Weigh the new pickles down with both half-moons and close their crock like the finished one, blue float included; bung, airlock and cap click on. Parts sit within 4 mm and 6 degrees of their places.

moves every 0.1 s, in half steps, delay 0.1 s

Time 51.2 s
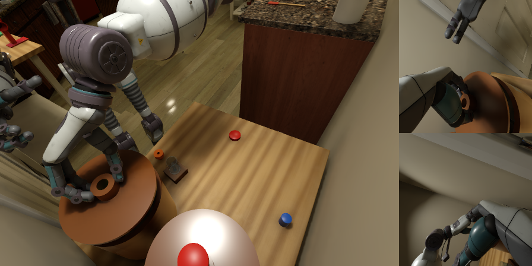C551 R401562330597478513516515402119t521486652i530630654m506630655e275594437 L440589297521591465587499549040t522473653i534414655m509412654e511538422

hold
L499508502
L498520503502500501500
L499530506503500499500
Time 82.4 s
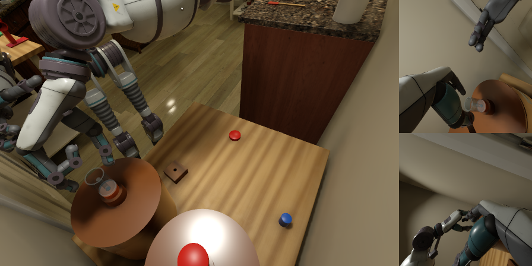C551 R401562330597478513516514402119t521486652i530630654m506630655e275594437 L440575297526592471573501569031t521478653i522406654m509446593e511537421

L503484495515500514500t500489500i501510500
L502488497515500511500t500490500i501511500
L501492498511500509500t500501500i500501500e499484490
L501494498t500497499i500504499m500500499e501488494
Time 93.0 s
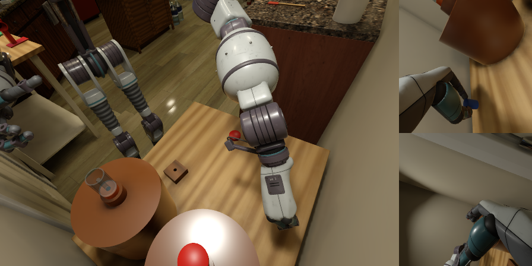C551 R401562330597478513516514402119t521486652i530630654m506630655e275594437 L542635291544590494512500599010t521465653i523423655m509445578e507553428

L456428504502508501500
L442420503502510501500
L440414504502512501500
L436410502500514500500e527466518
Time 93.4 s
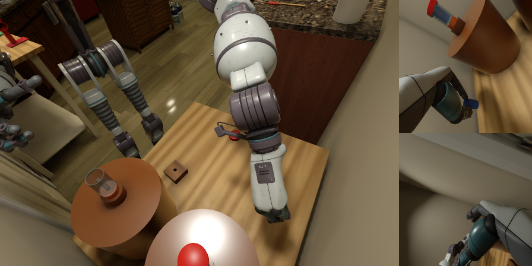C551 R401562330597478513516514402119t521486652i530630654m506630655e275594437 L533621292543590493517500598010t521465653i523423655m509445578e512548433

L431416504501514503500e524466514
L425422502501514503500e519470507
L419428504502516501500
L412436504502518501500
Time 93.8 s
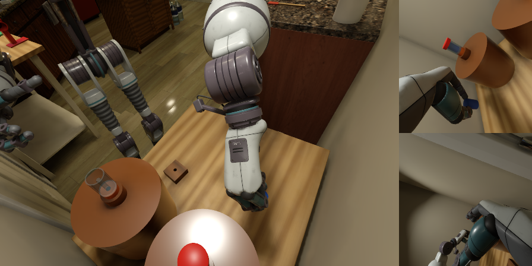C551 R401562330597478513516514402119t521486652i530630654m506630655e275594437 L521605292542590488526500597010t521465653i523423655m509445578e517542436

L406440503502518501500
L405448505502518501500
L403450504501520503500
L404448502501520503500
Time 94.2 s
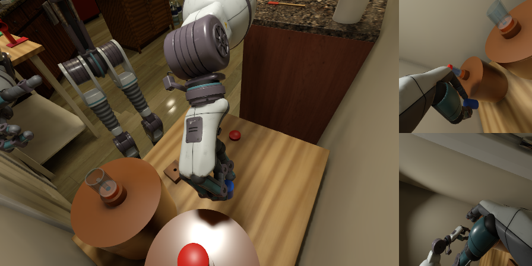C551 R401562330597478513516514402119t521486652i530630654m506630655e275594437 L500590294541590483539500592010t521465653i523423655m509445578e519538436

L403448504502518501500e499476478
L401450503502518501500e496474475
L403450504502520501500
L403450504503520502500
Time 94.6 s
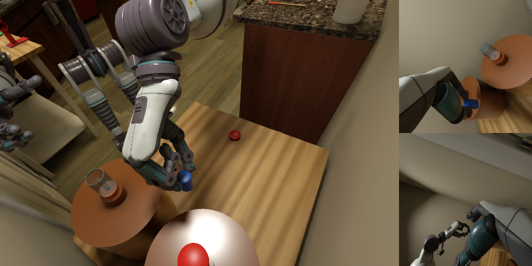C551 R401562330597478513516514402119t521486652i530630654m506630655e275594437 L480579294538590478551500586010t521465653i523423655m509445578e519534432

L403450504502518501500
L404448502501518503500
L405450505501518503500
L405454505502520501500
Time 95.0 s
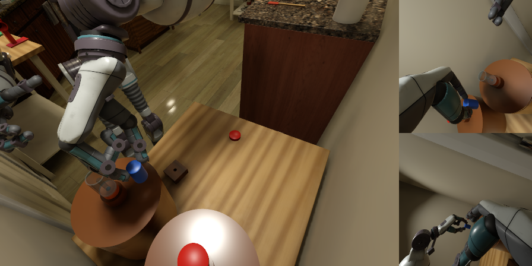C551 R401562330597478513516514402119t521486652i530630654m506630655e275594437 L460569295534590474562499578010t521465653i523423655m509445578e516530426

L412464504502518501500
L432488502502514501500e487490471
L458512501502508501500
L481520501
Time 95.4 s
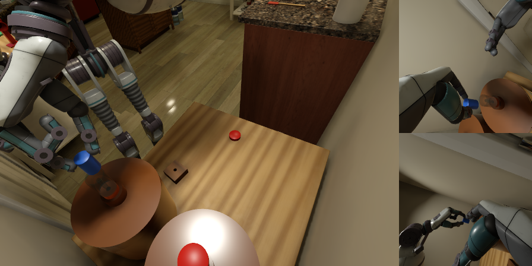C551 R401562330597478513516514402119t521486652i530630654m506630655e275594437 L442562296530591471572499570010t521465653i523423655m509445578e513527418

L496512500
L502508501
L502508501
L500506500t503488497
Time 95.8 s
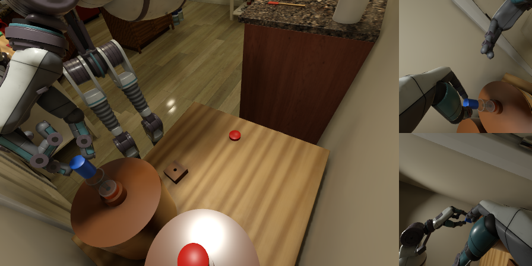C551 R401562330597478513516514402119t521486652i530630654m506630655e275594437 L439565296530591471573499569010t521465653i523423655m509445578e512529418

hold
hold
hold
L500512500497502501500
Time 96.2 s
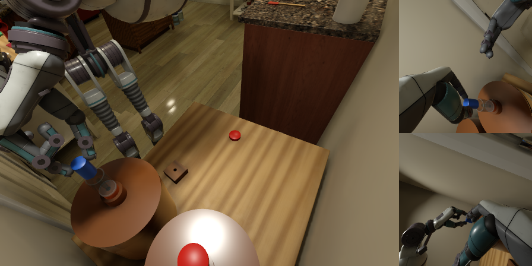C551 R401562330597478513516514402119t521486652i530630654m506630655e275594437 L439566296530591471573499569010t523465653i523423655m509445578e512529418

L499522502t500489497
L499526502
L500520500
L500524500
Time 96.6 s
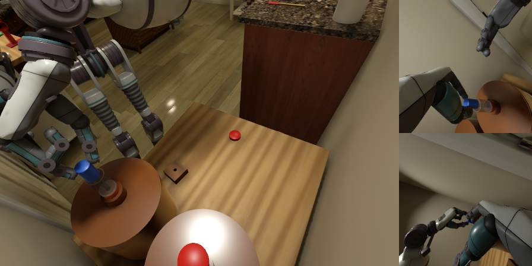C551 R401562330597478513516514402119t521486652i530630654m506630655e274594437 L439569296529591469573500568010t522465653i523423655m509445578e512532419

L500526500
L500522500
L500518500
L500512500
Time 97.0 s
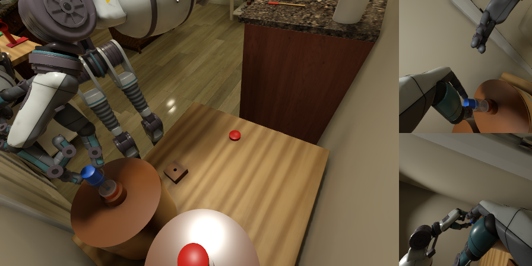C551 R401562330597478513516514402119t521486652i530630654m506630655e275594437 L439574296529591469573500568010t522465653i523423655m509445578e511534419

hold
hold
hold
Lt501494499i501506499
L500498500t500499500i500501500
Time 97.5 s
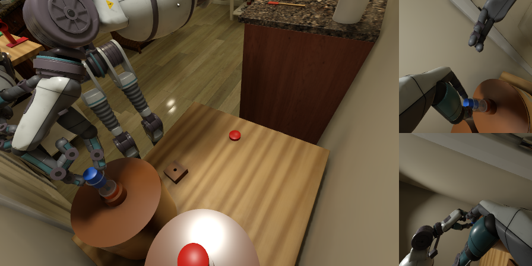C551 R401562330597478513516514402119t521486652i530630654m506630655e275594437 L439576296529591469573500568010t522465653i523423655m509445578e511535420

Lt500501500i500499500
hold
Lt500501500i500499500
Lt500501500
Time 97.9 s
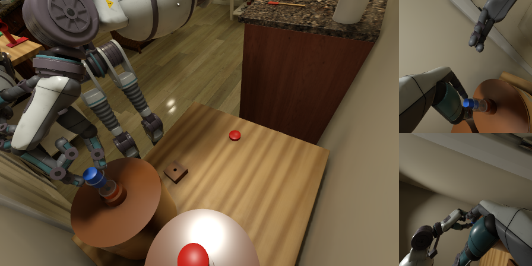C551 R401562330597478513516514402119t521486652i530630654m506630655e275594437 L439575296529591469573500568013t522467653i523421655m509445578e511535420

Lt500505500i499495500m500500501
Lt500508500i499490499m500500502
Lt500506500i499492499m500502509
L500498500t500502500m500502510
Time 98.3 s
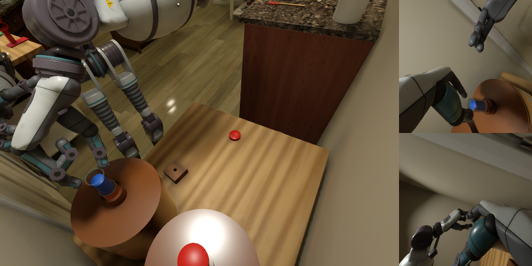C551 R401562330597478513516514402119t521486652i530630654m506630655e275594437 L439575296529591469573500568022t522473653i522414655m509445580e511535420

L500488500t500499500m500501509
L500476500m500499506
L500470500m500500503
L500472500m499499502
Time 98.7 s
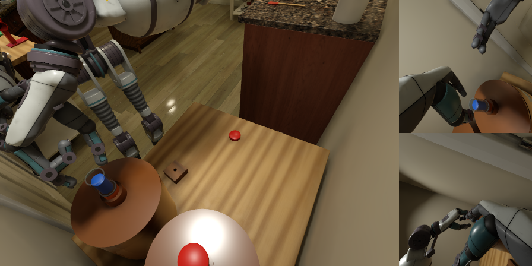C551 R401562330597478513516514402119t521486652i530630654m506630655e275594437 L439572296529591469573500568023t522473653i522412655m509446591e511534419

L500484500
L500494500m500499501
Lm500500501
hold
L502498501t500502500i500498500
